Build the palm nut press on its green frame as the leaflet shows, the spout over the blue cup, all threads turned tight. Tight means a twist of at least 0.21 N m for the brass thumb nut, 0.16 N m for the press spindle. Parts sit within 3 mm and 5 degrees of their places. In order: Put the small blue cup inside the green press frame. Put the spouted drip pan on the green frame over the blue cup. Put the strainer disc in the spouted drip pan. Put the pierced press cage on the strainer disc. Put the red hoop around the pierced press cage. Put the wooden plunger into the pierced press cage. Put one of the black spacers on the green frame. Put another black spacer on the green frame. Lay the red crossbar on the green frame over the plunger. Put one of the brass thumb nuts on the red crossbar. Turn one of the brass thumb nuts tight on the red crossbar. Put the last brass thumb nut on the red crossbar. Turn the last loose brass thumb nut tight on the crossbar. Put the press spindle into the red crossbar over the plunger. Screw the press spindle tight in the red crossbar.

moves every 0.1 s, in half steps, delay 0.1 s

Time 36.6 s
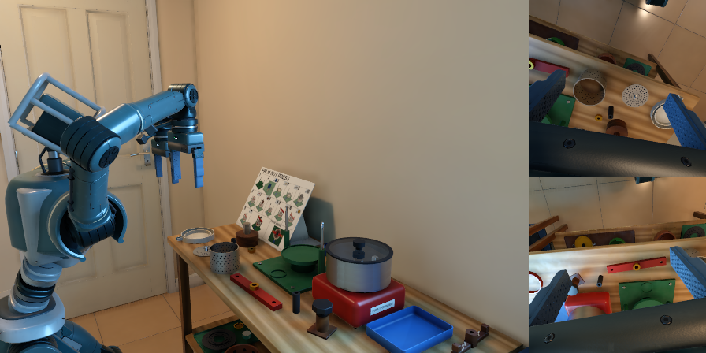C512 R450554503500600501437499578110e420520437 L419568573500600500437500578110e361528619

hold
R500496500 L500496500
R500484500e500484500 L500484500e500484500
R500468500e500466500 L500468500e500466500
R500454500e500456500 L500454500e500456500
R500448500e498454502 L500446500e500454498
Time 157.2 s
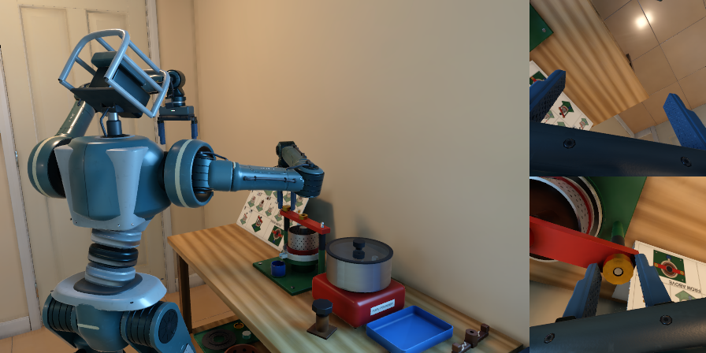C512 R520605603499600500404499529039e531561531 L425542596500600500403500526110e351502599

R500500500500390500500
R500500500500390500500
R498502500500390500500
R498500500500390500500
R500500500500390500500
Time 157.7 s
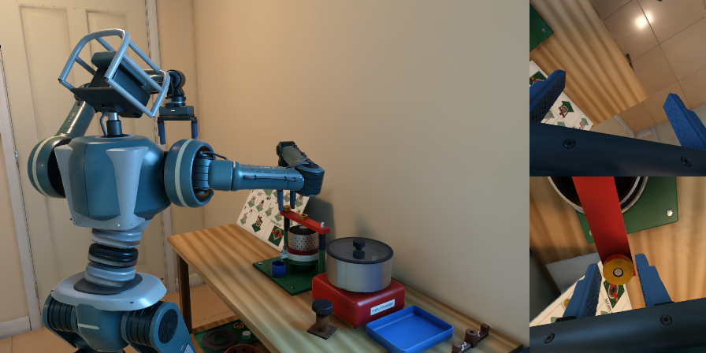C512 R520605603498600499424498435039e531560531 L425542596500600500403500526110e351502600

R500500500500390500500
R500500500500392500500e502492498
R500500500500390500500
R502500500500392500500
R500500500500392500500
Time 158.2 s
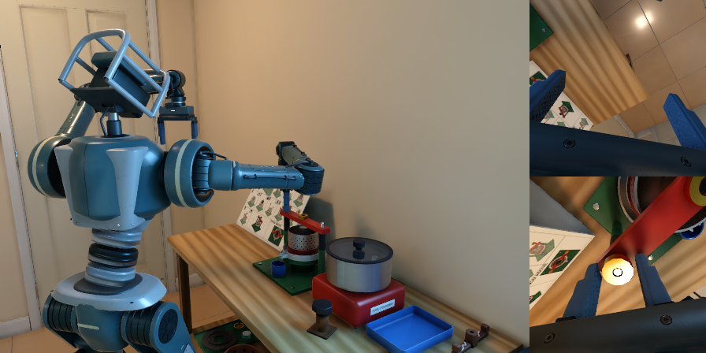C512 R520605603499600499514499401039e531559531 L425542596500600500403500526110e351502600

R500500500502390500500
R500500500502392500500
R500500500500390500500
R500500500500398500500
R500500500500436500500
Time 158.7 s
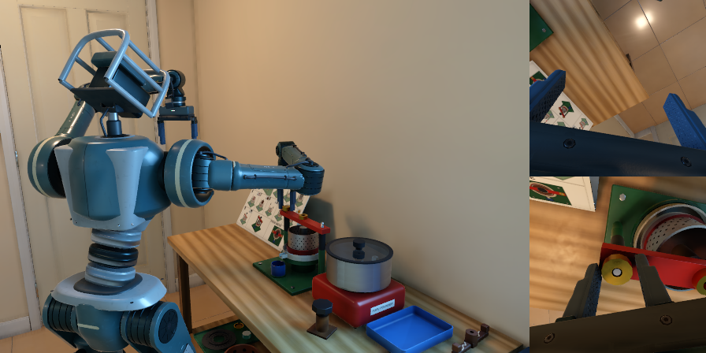C512 R520605603499600499590500457039e531559531 L425542596500600500403500526110e351502599

Re502492498
hold
R500498500500500500461
hold
hold
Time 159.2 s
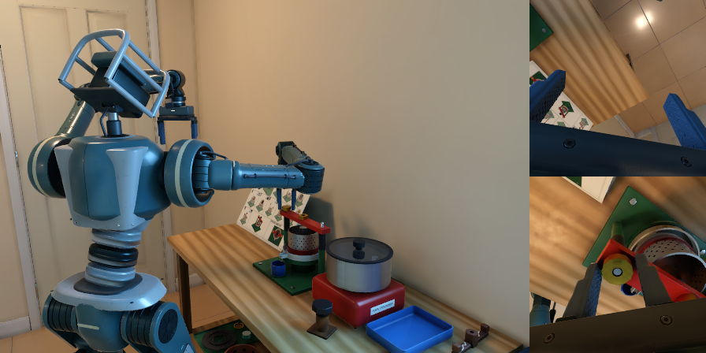C512 R520605603499600499597501476034e531558531 L425542596500600500403500526110e351502599

hold
R502500500500508500500
R502500500500546500500
R500500500500586500500
R500500500500604500500
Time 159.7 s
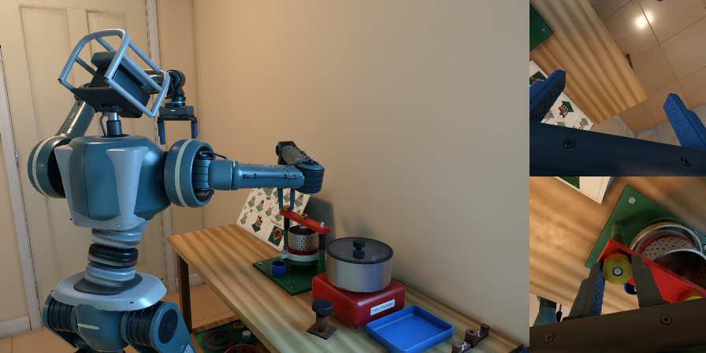C512 R520605603499600499589501455031e531559531 L425542596500600500403500526110e351502600

R500500500500608500500
R502500500500610500500
R502500500500610500500e500494502
R502500500500610500500
R502500500500610500500
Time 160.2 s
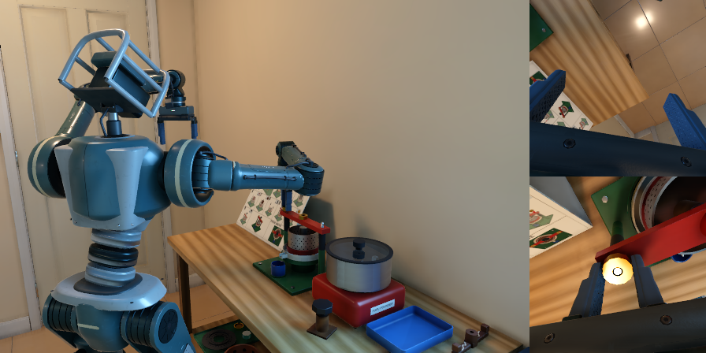C512 R520605603499600499512499401030e531559531 L425542596500600500403500526110e351502600

R502500500500610500500
R502500500500610500500
R502500500500608500500
R502500500500610500500
R502500500500610500500e500500500
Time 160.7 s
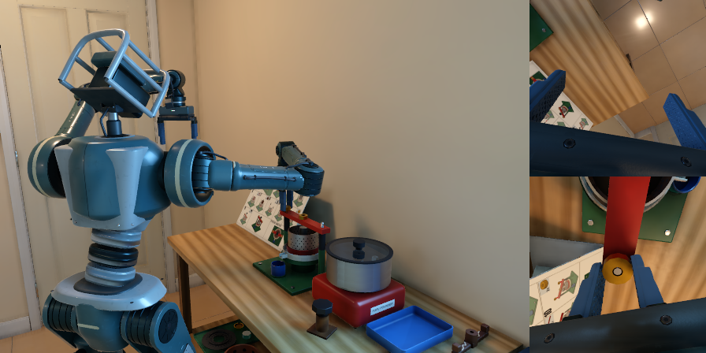C512 R520605603499600500423499436030e531561531 L425542596500600500403500526110e351502600

R500500500500612500500
R500500500500610500500
R500500500500610500500e500500500
R500500500500610500500
R500500500500610500500
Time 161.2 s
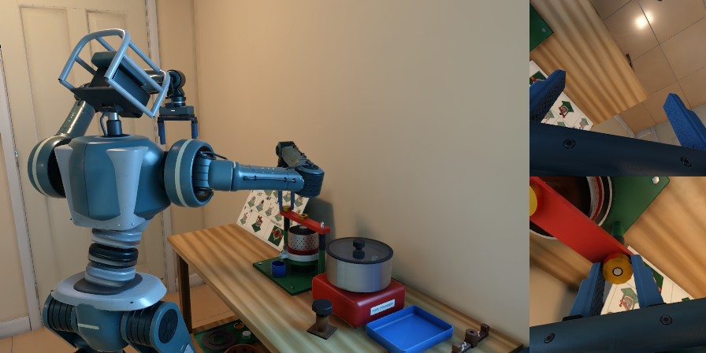C512 R520605604499600500405499531030e531561531 L425542596500600500403500526110e351502600

R500500500500610500500
R500500500500608500500e500496502
R500500500500610500500
R500500500500610500500
R500500500500608500500
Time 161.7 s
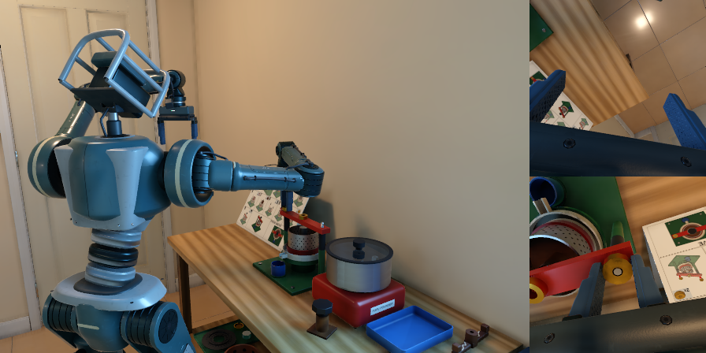C512 R520605603499600500476500597030e531561531 L425542596500600500403500526110e351502600

R500500500500608500500
R500500500500610500500
R500500500500612500500e500500500
R500500500500612500500
R500500500500604500500
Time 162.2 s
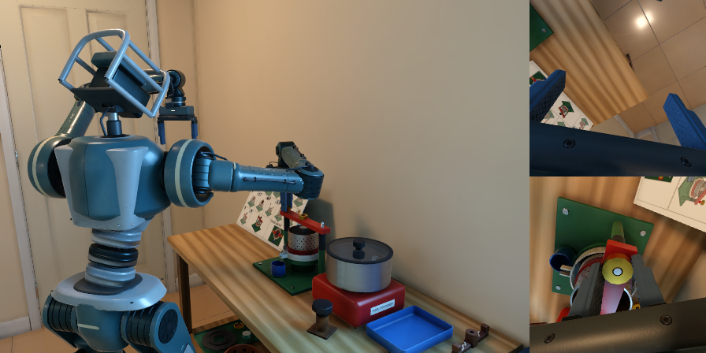C512 R520605603499600499568501574032e530562531 L425542596500600500403500526110e351502599

R500500500500568500500
hold
R500500500500506500500
hold
hold
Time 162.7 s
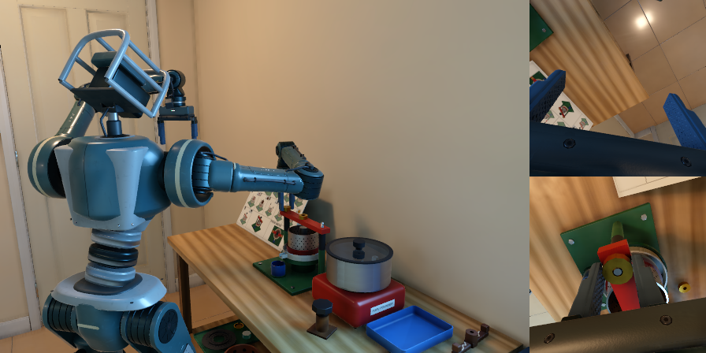C512 R520605603499600499591501542031e530563531 L425542596500600500403500526110e351502599

R500500500500502500515
hold
hold
hold
R502498500
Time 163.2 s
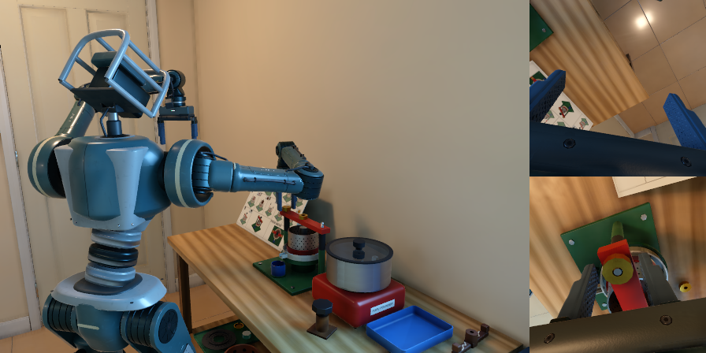C512 R520605603499600499591501541046e530563531 L425542596500600500403500526110e351502599

R502482502500498500500
R506464501500494500500
R527460502500486500500
R553468501500478500500
R574490494500470500500
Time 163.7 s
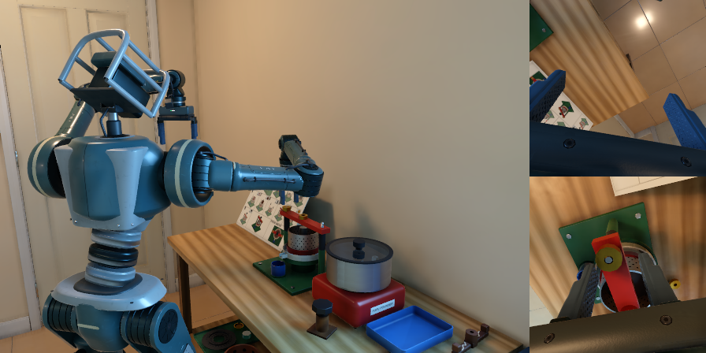C512 R526598604499600499587501550046e530560532 L425542596500600500403500526110e351502599

R587510485500464498500
R589530474500462498500e509496474
R581542470500462500508e509494465
R578550462500462500500e508500463
R571554460500462500500
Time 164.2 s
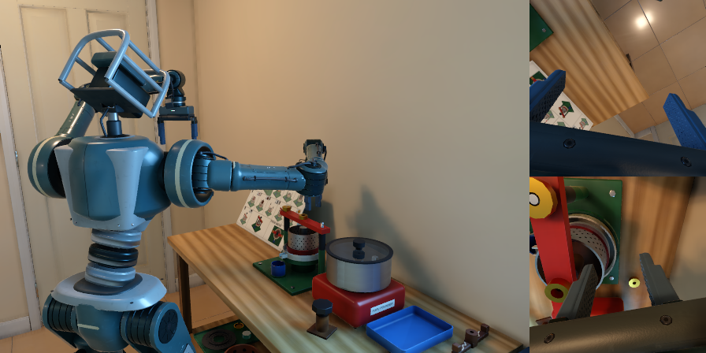C512 R548605597499600500565501576054e532559525 L425542596500600500403500526110e351503599

R562560458500462500500
R560564456500462500500
R556566455502464500500
R551568454502464500500
R547570453500462500500
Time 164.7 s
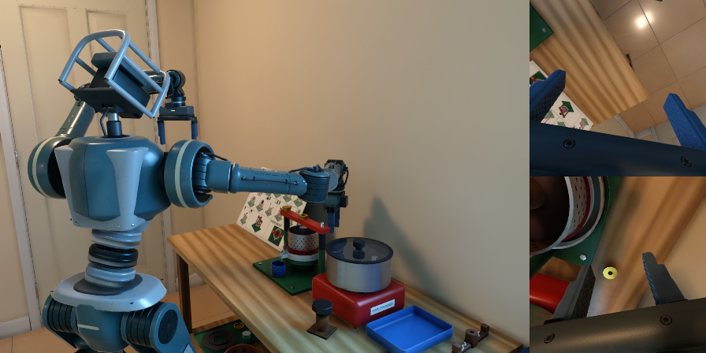C512 R563622585499600501537500593054e533562517 L425542596500600500403500526110e351503599

R543574452500462500500
R540574450500462500500
R536574451500464500500
R526566461500468500500
R517554474500474500500
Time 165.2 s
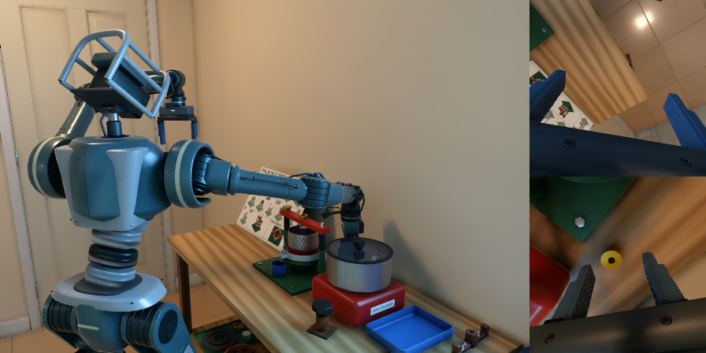C512 R573641572499600500505500600054e533566513 L425542596500600500403500526110e351503599

R509532486
hold
hold
hold
hold
R506516501
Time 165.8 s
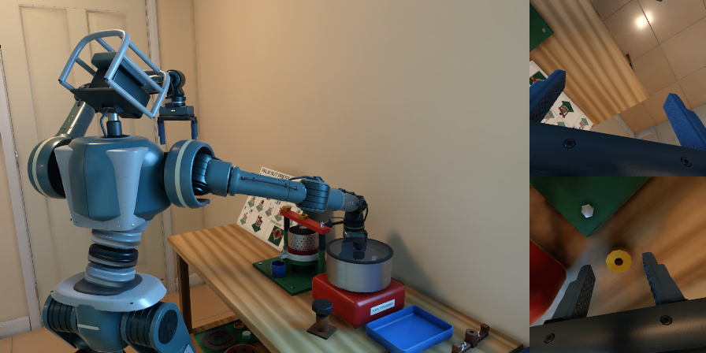C512 R575645571499600500499500600054e533568513 L425542596500600500403500526110e351503599

R510532500500498500500
R506538501
R502532502
R500522500
R500512500500500500460
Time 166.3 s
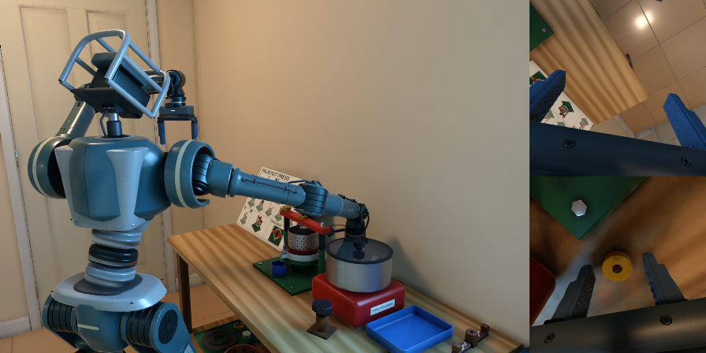C512 R576653571499600500498500600054e531572517 L425542596500600500403500526110e351503599

R500506500500500500460
R500502500500500500460
R500500500500500500460
R500500500500500500463
hold
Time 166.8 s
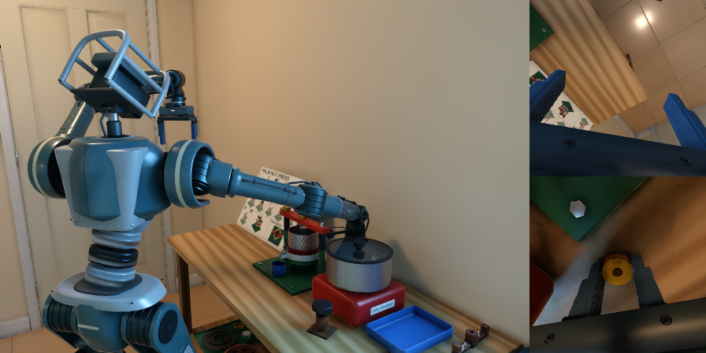C512 R576654571499600500498500600031e531572518 L425542596500600500403500526110e351503599

hold
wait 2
R500478502500494500500
R499452504500486500500
R497430513502476500500
R494422520500470500500e507468492
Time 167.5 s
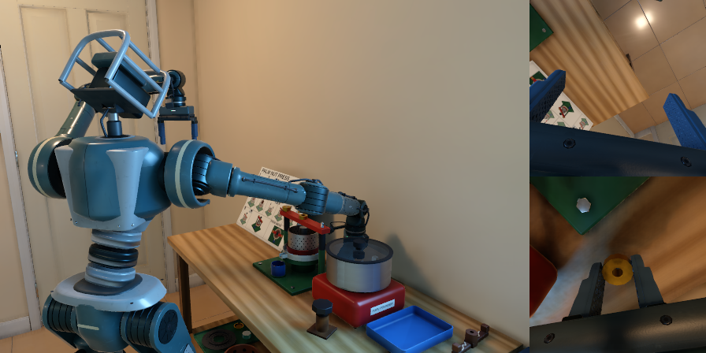C512 R576645572499600501488499599031e532569515 L425542596500600500403500526110e351503599

R489420523500466500500e507466496
R483420524500464500500
R478424519500464500500
R472422514500464500500
R466422503500466500500
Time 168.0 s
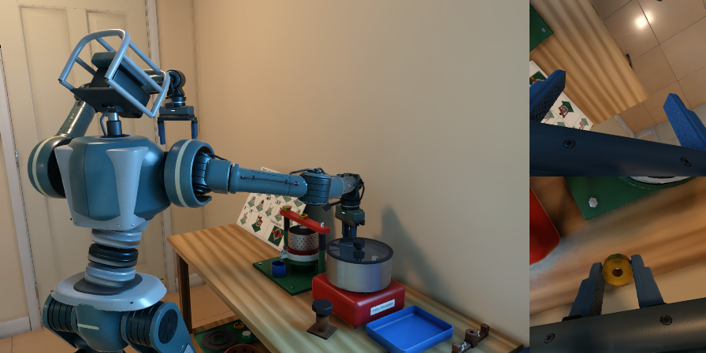C512 R571624577499600501457499590031e534561513 L425542596500600500403500526110e351502599

R462426494500466500500
R460430484500466500500
R456432477498466502500
R454438469498466502500
R455442463500464500500
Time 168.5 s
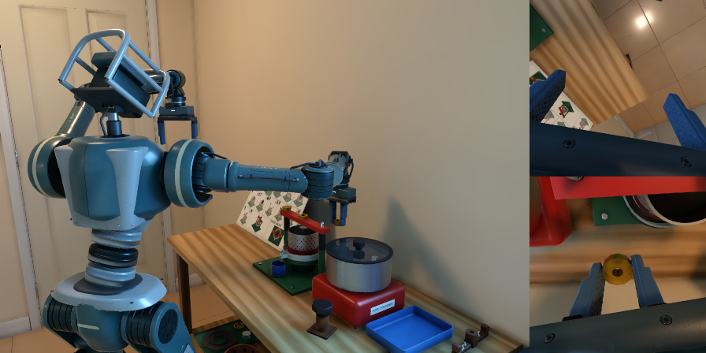C512 R559606573499600500431499572031e534555503 L425542596500600500403500526110e351502599

R454448457500464500500
R455454453498466502500
R462470457498472502500
R472486465498478502500
R486496481
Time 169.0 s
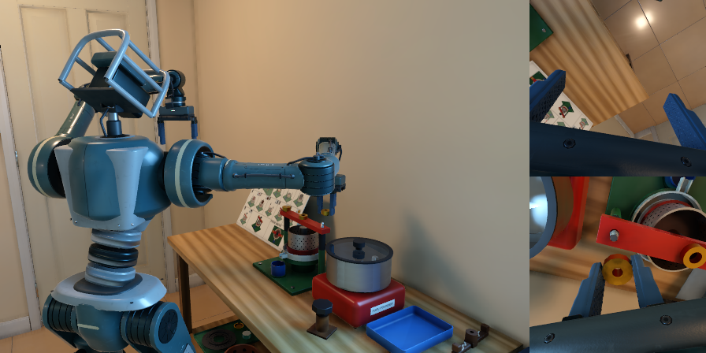C512 R549596562499600500413499550031e532549490 L425542596500600500403500526110e351502599

hold
R500502500500500500500
hold
R500500500
R500500498
R494508489
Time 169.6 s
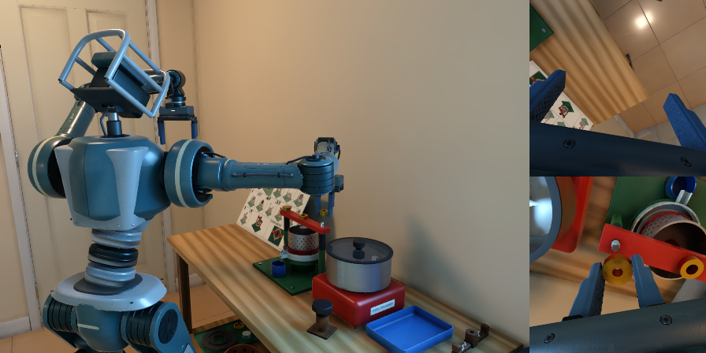C512 R548596561498600500413499548031e532548489 L425542596500600500403500526110e351502599

R488518482
R491520486
R497516495
R500514500
R500512500
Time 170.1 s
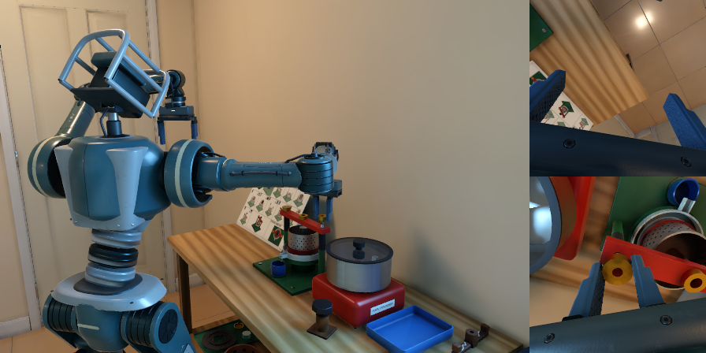C512 R546600558498600500413499549031e531547486 L425542596500600500403500526110e351502599

R500510500
R500508500
hold
hold
hold
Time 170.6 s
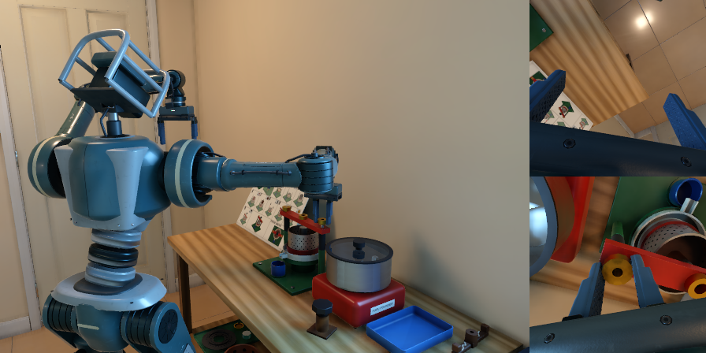C512 R546603558498600500413499549031e531547486 L425542596500600500403500526110e351502599

R500506500
R500512500500506500500
R500512500500540500500
R500504500500576498500
R500502500500596500500
R500502500500600500500
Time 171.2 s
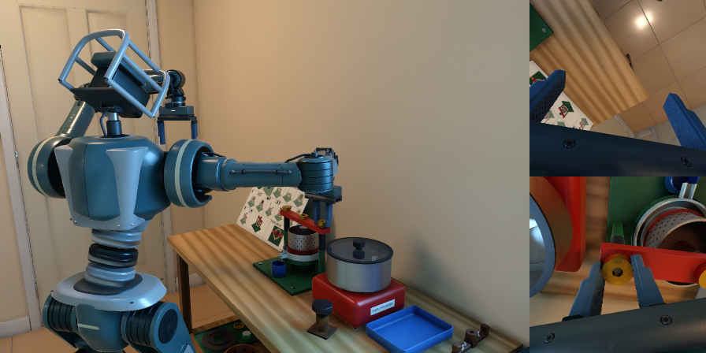C512 R546604558499600500436499577031e531547486 L425542596500600500403500526110e351502599

R500502500500600498500
R500502500500598498500
R500502500500598500500
R500502500500600500500
R500502500498600500500
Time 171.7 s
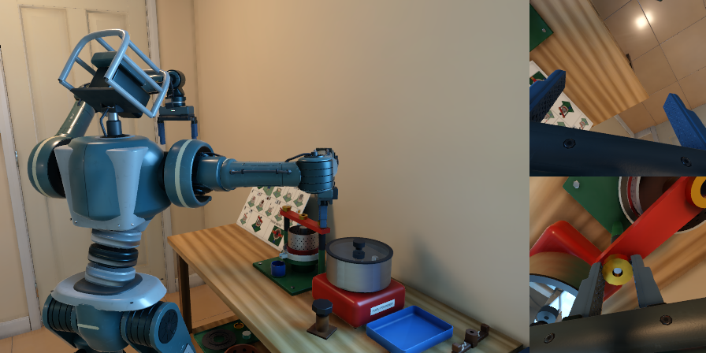C512 R546604558499600500521500598031e531546486 L425542596500600500403500526110e351502599

R500502500498600500500
R500502500498600498500
R500502500498600498500
R500502500500598500500
R500502502500592500500e502506502
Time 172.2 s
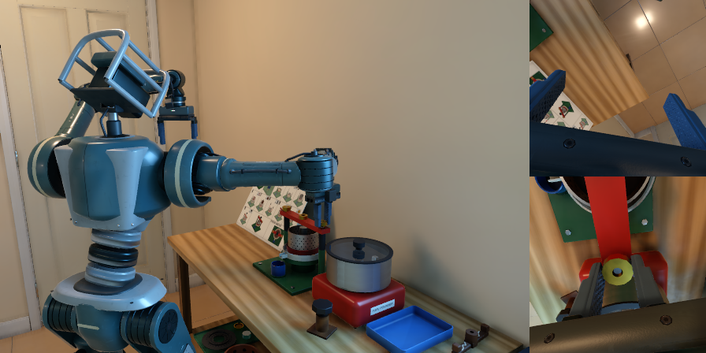C512 R546604558499600500590501543031e531546486 L425542596500600500403500526110e351502599

R500502502500560500500
hold
hold
R500502502500500500500
hold
R500502502500498500510
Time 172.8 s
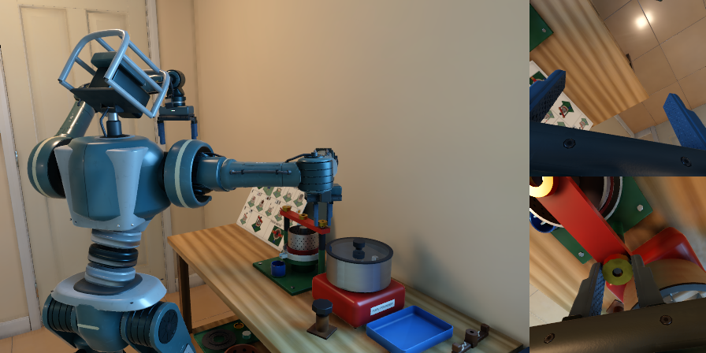C512 R546604558499600499600501508031e531547486 L425542596500600500403500526110e351502599

R500502502500486500509
R502502500500468500500
R502500500500436500500
R500500500500404500500
R500500500500390500500
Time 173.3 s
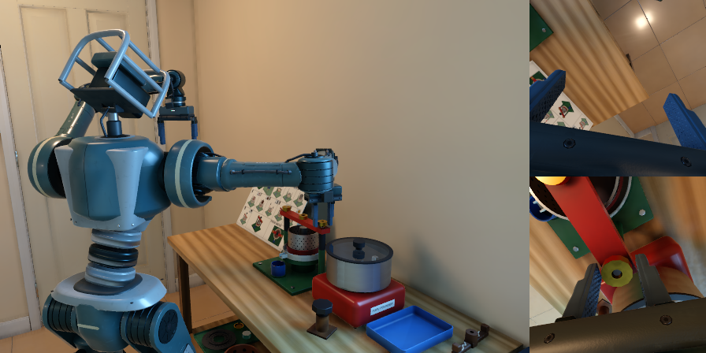C512 R547605558499600499591501542040e531547486 L425542596500600500403500526110e351502599

R500498500500386502500
R500498500500386502500
R500500500500386500500
R500500500500386500500
R500500500500386500500
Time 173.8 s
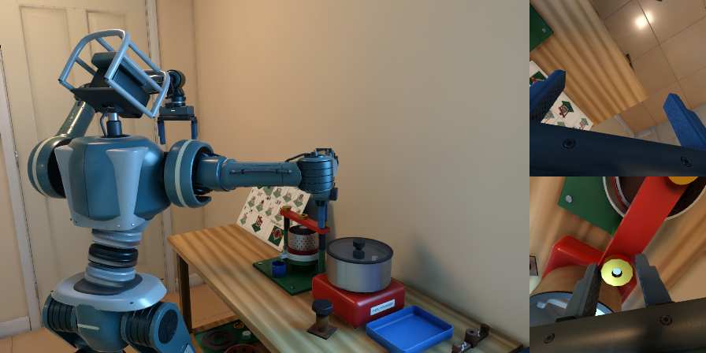C512 R546604558499600500510501599040e531546486 L425542596500600500403500526110e351502599

R500500500500386502500
R500500500500384502500e502506500
R500500500500384500500
R500498500500386500500
R500500500500386500500
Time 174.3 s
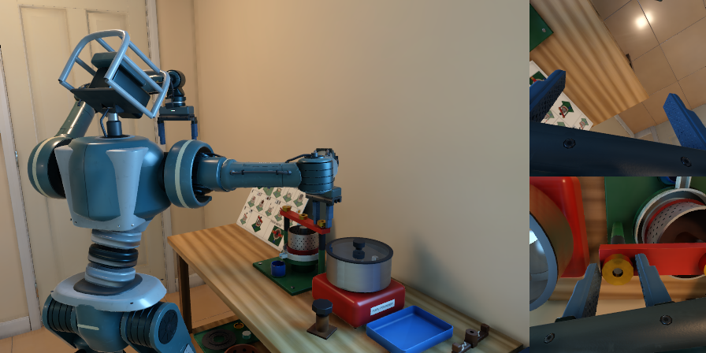C512 R546604558499600500419499559040e531547486 L425542596500600500403500526110e351503599

R500500500500386502500
R500500500500386500500
R500500500500386500500
R500500500500386500500
R500500500500386502500
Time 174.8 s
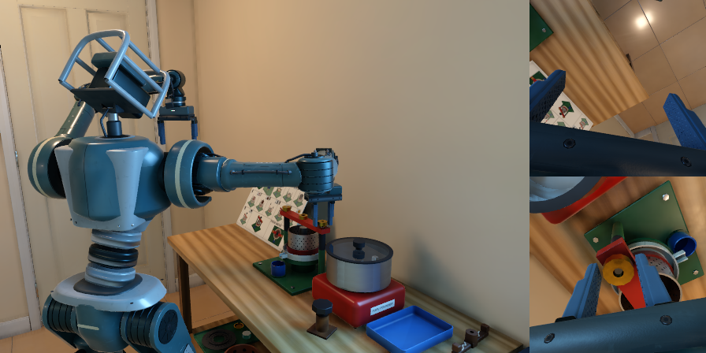C512 R546604558499600499408499460040e531547486 L425542596500600500403500526110e351503599

R500500500500386502500
R500500500500388500500
R500498500502388500500
R500498500500386500500
R500500498500386500500
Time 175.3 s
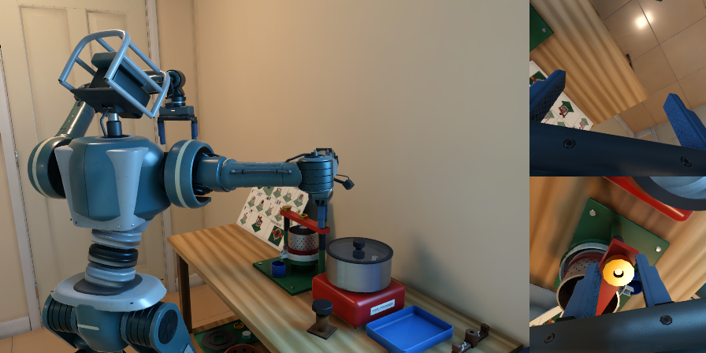C512 R547604558499600500489499401040e531546486 L425542596500600500403500526110e351503599

R500500500500386502500e502506500
R500500500500386502500
R500500500500398500461
R500500500500444500500
R500498500502504500500
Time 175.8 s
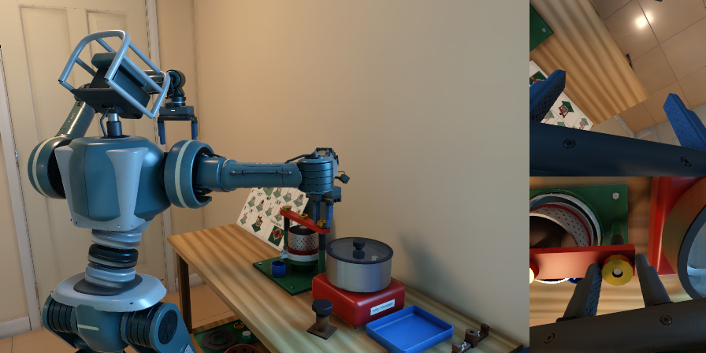C512 R546604558499600499575500434032e531547486 L425542596500600500403500526110e351503599

R500500500500560500500
R500500500500596500500
R500500500500610500500
R500500500500614498500
R500500500500616498500
